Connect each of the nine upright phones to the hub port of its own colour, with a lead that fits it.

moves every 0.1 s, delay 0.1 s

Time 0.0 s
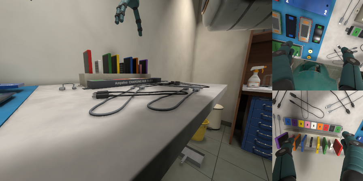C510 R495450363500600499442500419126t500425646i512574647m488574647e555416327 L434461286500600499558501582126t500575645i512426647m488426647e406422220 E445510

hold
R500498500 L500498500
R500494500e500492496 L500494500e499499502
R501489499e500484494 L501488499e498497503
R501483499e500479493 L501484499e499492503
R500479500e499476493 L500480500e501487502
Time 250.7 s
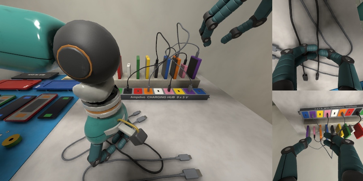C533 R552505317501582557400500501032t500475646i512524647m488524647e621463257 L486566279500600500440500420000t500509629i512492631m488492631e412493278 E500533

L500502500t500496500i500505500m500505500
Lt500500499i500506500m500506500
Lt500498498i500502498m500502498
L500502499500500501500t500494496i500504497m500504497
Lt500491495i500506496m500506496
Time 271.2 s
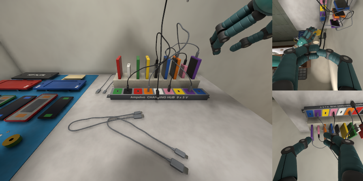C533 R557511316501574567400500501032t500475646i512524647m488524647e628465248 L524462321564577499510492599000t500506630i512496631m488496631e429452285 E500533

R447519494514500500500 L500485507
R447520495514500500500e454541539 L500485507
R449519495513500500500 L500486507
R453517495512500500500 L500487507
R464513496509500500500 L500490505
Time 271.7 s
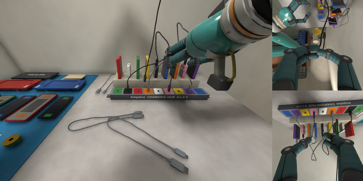C533 R529521313501556583400500501032t500475646i512524647m488524647e606487269 L524454325564577499510492599000t500506630i512496631m488496631e434447285 E500533

R477509497506500500500 L500494503
R489504499 L500497501
hold
R500500500
hold
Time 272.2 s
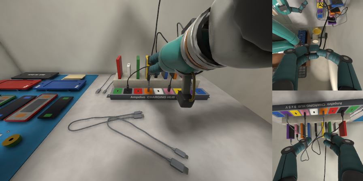C533 R520524312501550587400500501032t500475646i512524647m488524647e594495273 L524452326564577499510492599000t500506630i512496631m488496631e437444285 E500533

hold
hold
hold
hold
hold
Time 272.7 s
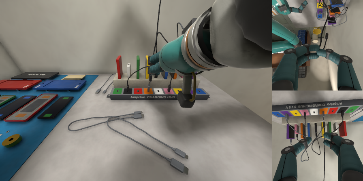C533 R520524312501550587400500501032t500475646i512524647m488524647e594495273 L524452326564577500510492599000t500506630i512496631m488496631e436444285 E500533

hold
hold
hold
hold
hold
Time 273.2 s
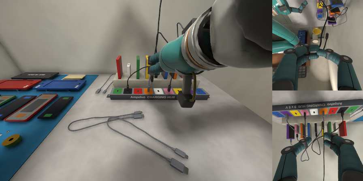C533 R520524312501550587400500501032t500475646i512524647m488524647e594495273 L524452326564577500510492599000t500506630i512496631m488496631e436444285 E500533

hold
hold
hold
hold
hold
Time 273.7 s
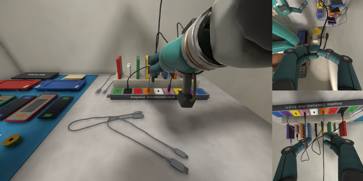C533 R520524312501550587400500501032t500475646i512524647m488524647e594495273 L524452326564577500510492599000t500506630i512496631m488496631e436444285 E500533

hold
hold
hold
hold
hold
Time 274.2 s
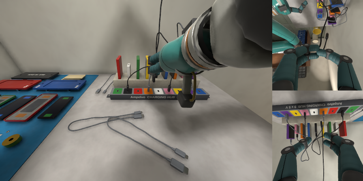C533 R520524312501550587400500501032t500475646i512524647m488524647e594495273 L524452326564577500510492599000t500506630i512496631m488496631e436444285 E500533

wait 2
R499504502500498500500
R498508505500497499500
R497514509500496498500
R495518513500494498500
R494521518500492498500
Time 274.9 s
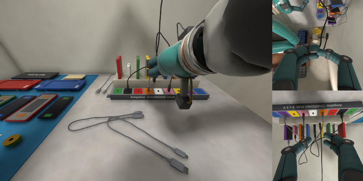C533 R519528315497550587400502496032t500475646i512524647m488524647e596496272 L524452326564577500510492599000t500506630i512496631m488496631e436444285 E500533

R494522522500491498500
R495518523500492498500e505494500
R496513522500493498500
R497507517500494499500
R498504511500496499500
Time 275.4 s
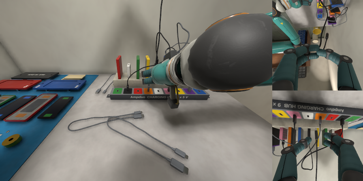C533 R516537325488550586402506483032t500475646i512524647m488524647e597494272 L524452326564577500510492599000t500506630i512496631m488496631e436444285 E500533

R500501506 L500500500
R500501502
hold
hold
hold
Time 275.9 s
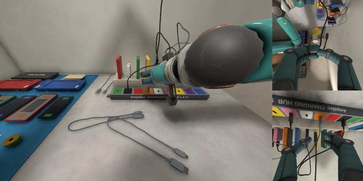C533 R516539328486550585402506480032t500475646i512524647m488524647e598494272 L524452326564577500510492599000t500506630i512496631m488496631e436444285 E500533

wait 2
R502500499t500506500i500495500m500495500
R504500498
R503500499t500506500i500495500m500494500
Rt500506500i500495500m500494500
Rt500506500i500495500m500494500
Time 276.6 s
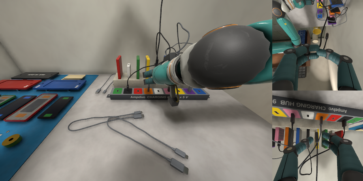C533 R517539328486550585402506480022t500480646i512519647m488519647e599494271 L524452326564577500510492599000t500506630i512496631m488496631e436444285 E500533

Rt500506500i500495500m500494500
Rt500506500i500495500m500494500
Rt500506500i500495500m500494500
Rt500506500i500495500m500494500
Rt500502499i500498499m500498499
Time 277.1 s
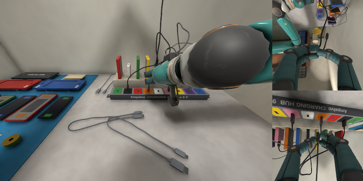C533 R517539328486550585402506480006t500489646i512513647m488511647e599494271 L524452326564577500510492599000t500506630i512496631m488496631e436444285 E500533

Rt500515492i500488495m500488494
Rt500528482i500478488m500477487
Rt500535475i500472484m500471483
hold
Rm500471483
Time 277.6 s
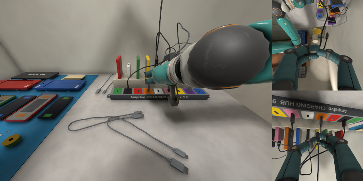C533 R517539328486550585402506480002t500491645i512511646m488510647e599494271 L524452326564577500510492599000t500506630i512496631m488496631e436444285 E500533

hold
Rt500533477
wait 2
R504501502500501501500 L498503500495495500500
R509503504500502503500 L495506500490489500500
R514508507501503505500 L491510501484482501500
